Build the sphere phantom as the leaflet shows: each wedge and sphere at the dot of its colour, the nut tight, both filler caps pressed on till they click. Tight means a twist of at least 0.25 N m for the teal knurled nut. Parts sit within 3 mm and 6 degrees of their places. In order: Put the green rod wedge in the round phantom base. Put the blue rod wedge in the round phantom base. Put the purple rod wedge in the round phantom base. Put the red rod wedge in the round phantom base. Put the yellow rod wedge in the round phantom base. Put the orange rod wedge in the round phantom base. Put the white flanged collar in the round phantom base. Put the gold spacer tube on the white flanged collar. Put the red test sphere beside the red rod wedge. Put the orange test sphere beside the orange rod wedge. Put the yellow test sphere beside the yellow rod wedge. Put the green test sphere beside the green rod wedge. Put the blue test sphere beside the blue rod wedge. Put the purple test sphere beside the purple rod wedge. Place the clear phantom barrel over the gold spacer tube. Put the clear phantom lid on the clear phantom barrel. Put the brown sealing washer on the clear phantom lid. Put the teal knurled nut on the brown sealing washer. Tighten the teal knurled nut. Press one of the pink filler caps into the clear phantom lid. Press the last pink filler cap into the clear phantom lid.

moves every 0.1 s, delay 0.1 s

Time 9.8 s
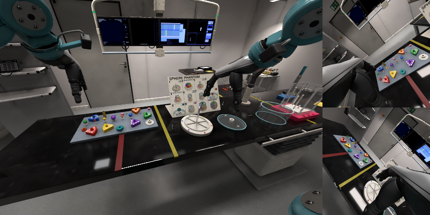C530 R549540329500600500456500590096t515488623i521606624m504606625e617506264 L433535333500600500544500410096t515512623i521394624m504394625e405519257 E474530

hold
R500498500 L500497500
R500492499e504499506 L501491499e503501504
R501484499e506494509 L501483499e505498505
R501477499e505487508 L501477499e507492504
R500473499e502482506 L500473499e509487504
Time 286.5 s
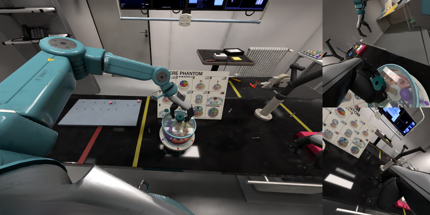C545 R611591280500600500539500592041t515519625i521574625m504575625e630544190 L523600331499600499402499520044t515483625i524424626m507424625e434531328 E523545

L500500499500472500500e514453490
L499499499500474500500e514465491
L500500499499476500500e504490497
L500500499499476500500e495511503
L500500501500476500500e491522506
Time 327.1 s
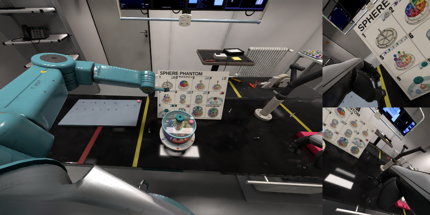C545 R611591280500600500539500592041t515519625i521574625m504575625e630544190 L483610374500600500516500401033t515477624i524429626m506430625e421540325 E523545

L457517535e484504493
L461516533e489507495
L465515529e494507497
L471514523
L477510519
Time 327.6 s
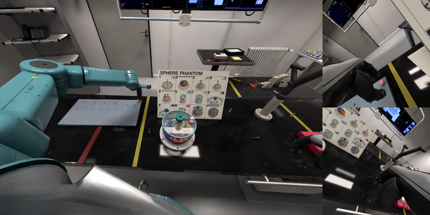C545 R611590280500600500539500592041t515519625i521574625m504575625e630544190 L462618392500600500516500401033t515477624i524429626m506430625e414543322 E523545

L484508514
L489505510
L494503505
L498501502
hold
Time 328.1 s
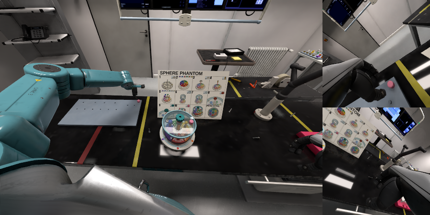C545 R611590280500600500539500592041t515519625i521574625m504575625e630544190 L454622399500600500516500401033t515477624i524429626m506430625e414546322 E523545

hold
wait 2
L504504500
L507510501500501500500
L510516501
L510519501
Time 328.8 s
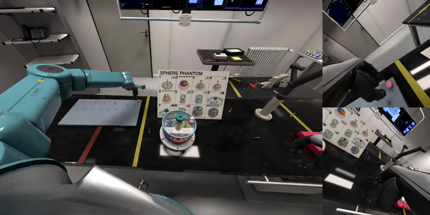C545 R611590280500600500539500592041t515519625i521574625m504575625e630544190 L455624399500600500515500401033t515477624i524429626m506430625e416547323 E523545

L507518501
L503514501
L501510500500500500500
L500506500
L500503500
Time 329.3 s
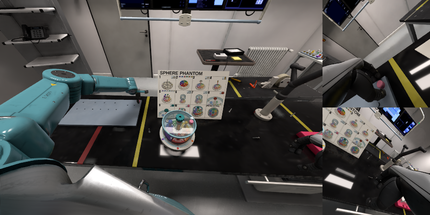C545 R611590280500600500539500592041t515519625i521574625m504575625e630544190 L458632399500600500515500401033t515477624i524429626m506430625e420552324 E523545

hold
hold
Lt500497500i500504500m500503500
Lt500494500i500506500m500505500
Li500506500m500505500
Lt500495500i500506500m500505500
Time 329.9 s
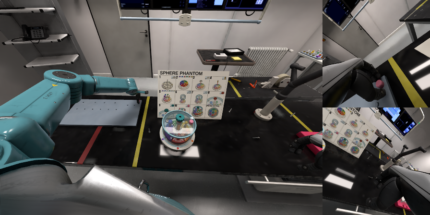C545 R611590280500600500539500592041t515519625i521574625m504575625e630544190 L458633399500600500515500401028t515475624i524432626m506432625e420552324 E523545

Lt500496500i500506500m500505500
Lt500496500i500506500m500505500
Lt500496500i500507500m500505500
Lt500501500i500502499m500505500
Lt500492498i499505498m500503498
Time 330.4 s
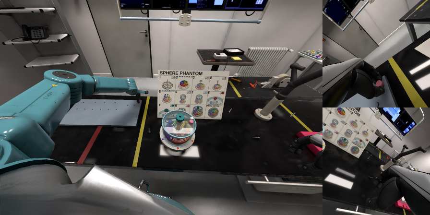C545 R611590280500600500539500592041t515519625i521574625m504575625e630544190 L458633399500600500515500401015t515470625i524440626m506439626e420552324 E523545

Lt501483495i498507497m500505497
Lt502476492i498510497m499507496
Lt502478492m499508496
Li498511496m499510496
Lt502480493
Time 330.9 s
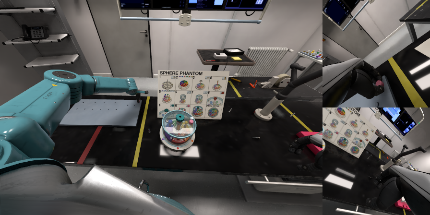C545 R611590280500600500539500592041t515519625i521574625m504575625e630544190 L458633399500600500515500401012t515467624i524441626m506439625e420552324 E523545

Lt502481493m500511495
hold
L500498500
L500494500
L501490499e499490501
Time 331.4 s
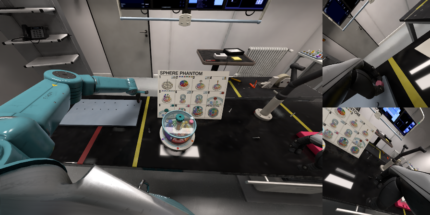C545 R611590280500600500539500592041t515519625i521574625m504575625e630544190 L458632399500600500515500401012t515468624i524442626m506440625e420552324 E523545

L503486496e496489500
L508483489500501500500
L516483478
L525481468500502500500
L530480460499502500500
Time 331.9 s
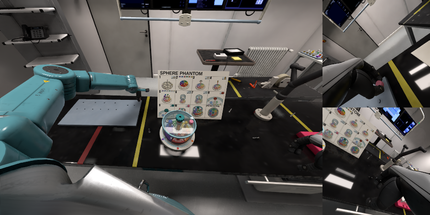C545 R611591280500600500539500592041t515519625i521574625m504575625e630544190 L462625395500600500514500401012t515468624i524442626m506440625e417547323 E523545

L534479455499503500500e496488499
L535479454500503500500e501488501
L535479453499503500500e506489503
L535479453499503500500e509491504
L535478454499503500500e515491506
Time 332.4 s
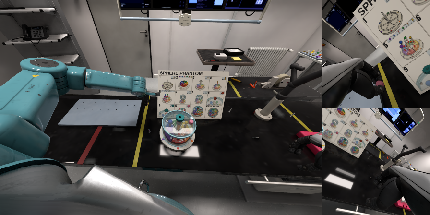C545 R611591280500600500539500592041t515519625i521574625m504575625e630544190 L479614372501600501509501400012t515468624i524442626m506440625e415542323 E523545

L536478454e522491508
L535479454499502500500e525491508
L535480454499503500500e530492508
L532480457500503500500e530491508
Re500503500 L528483461e532492506
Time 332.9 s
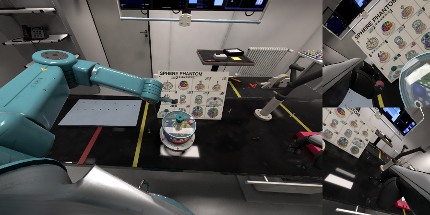C545 R611591281500600500539500592041t515519625i521574625m504575625e630544190 L497604348501600501505501400012t515468624i524442626m506440625e426538326 E523545

L524489469499502501500e527495505
L519498476e525498503
L511508484499501500500
L506509493
L501508498
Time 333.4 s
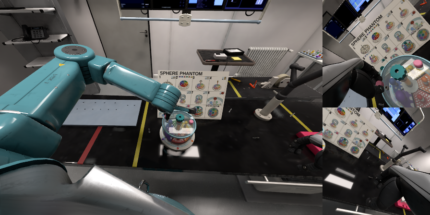C545 R611591280500600500539500592041t515519625i521574625m504575625e630544190 L508600333500600500502500400012t515468624i524442626m506440625e440536329 E523545

L500503500
hold
hold
L500500500
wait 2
L500501500
L501504500
L501505500501500500500
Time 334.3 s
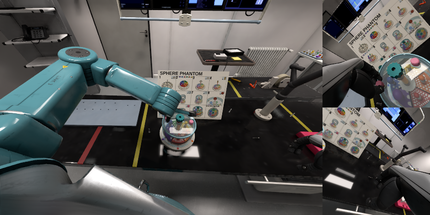C545 R611591280500600500539500592041t515519625i521574625m504575625e630544190 L508602332501600500502500400012t515468624i524442626m506440625e440537329 E523545

L500506500
L500506500
L500506500
L500505501
L500505501
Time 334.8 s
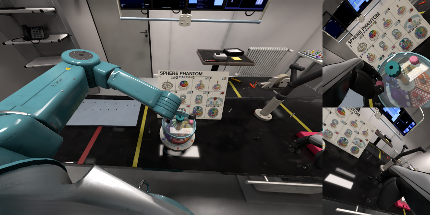C545 R611591280500600500539500592041t515519625i521574625m504575625e630544190 L508604332501600501502501400012t515468624i524442626m506440625e441539329 E523545

L500506500
L500506500
L500504500
L500500500
hold
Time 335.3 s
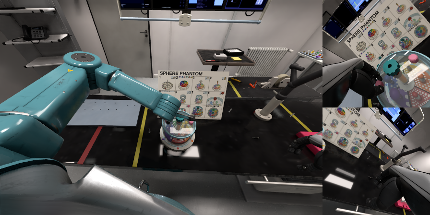C545 R611591280500600500539500592041t515519625i521574625m504575625e630544190 L508607333501600501502501400012t515468624i524442625m506440625e441540329 E523545

hold
hold
hold
hold
L500502500
L500504500
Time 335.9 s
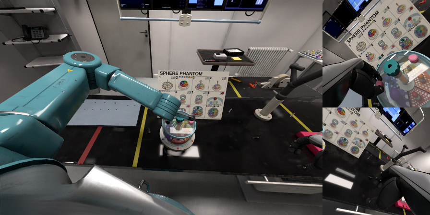C545 R611591280500600500539500592041t515519625i521574625m504575625e630544190 L508606332501600501502501400012t515468624i524442625m506440625e441540329 E523545

L500505500
L500506500
L500507500
L500507500
L500507500
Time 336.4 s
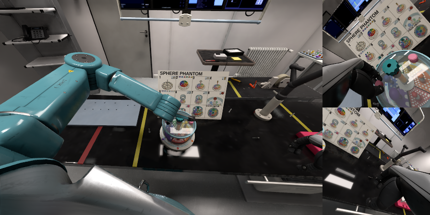C545 R611591280500600500539500592041t515519625i521574625m504575625e630544190 L508607333501600501502501400011t515468624i524443625m506440624e441541329 E523545

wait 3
L499505500
L499503500
L500501500
L500499500
L500498500
L500497500
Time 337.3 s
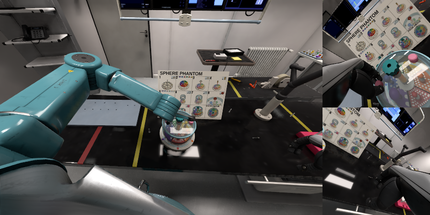C545 R611591280500600500539500592041t515519625i521574625m504575625e630544190 L508607332501600501502501400011t515468624i524443625m506440625e441541329 E523545

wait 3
L500498500t501489497i499505498m500505498
Lt500501500i500501500m500501500
L500497500i500499500m500499500
Lt500501500i500498500m500498500
Lt500501500i500498500
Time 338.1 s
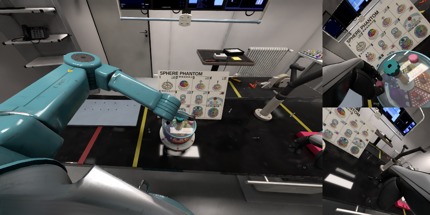C545 R611591280500600500539500592041t515519625i521574625m504575625e630544190 L508606332501600501502501400015t515470624i525442626m506439626e441540329 E523545

Lt500502500i500497500m500498500
L499497500t500508500i500489500m500492500
L498492500500501500500t500513500i499484500m500487500
L495486500500504500500t500514500i499484500m500486500
L489482501500508500500t500509500
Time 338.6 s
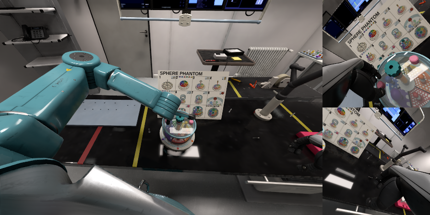C545 R611591280500600500539500592041t515519625i521574625m504575625e630544190 L508604332501600501501501400032t515477624i524431626m506430625e440539329 E523545

L477479502500515500500
L464478504499522500500e437483484
L456476505499527501500
L453475504499529501500m501499500
L457476504500528500500
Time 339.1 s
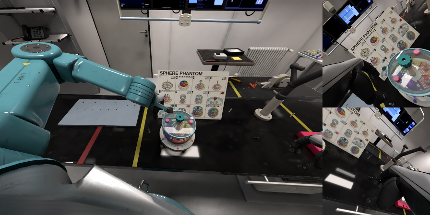C545 R611591280500600500539500592041t515519625i521574625m504575625e630544190 L494593334500600500471500404050t515486624i524421626m506421625e415532322 E523545

L462479504500525500500
L469483504500520501500
L476486503500516501500
L484490502500511500500
L490494501500507500500
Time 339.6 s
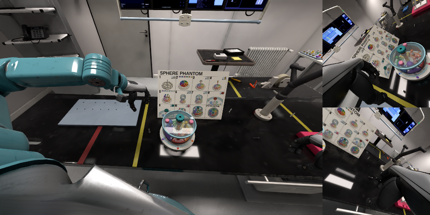C545 R611591280500600500539500592041t515519625i521574625m504575625e630544190 L476583336500600500435500424051t515486624i524421626m507420625e388535302 E523545

L495497501
hold
hold
hold
hold
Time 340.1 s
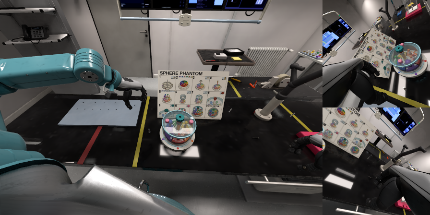C545 R611591280500600500539500592041t515519625i521574625m504575625e630544190 L473581336500600500430501428051t515486624i524421626m507420625e385535299 E523545

hold
hold
hold
hold
hold
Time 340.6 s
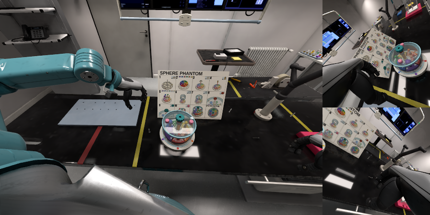C545 R611591280500600500539500592041t515519625i521574625m504575625e630544190 L473581336500600500430500428051t515486624i524421626m507420625e385535299 E523545

done
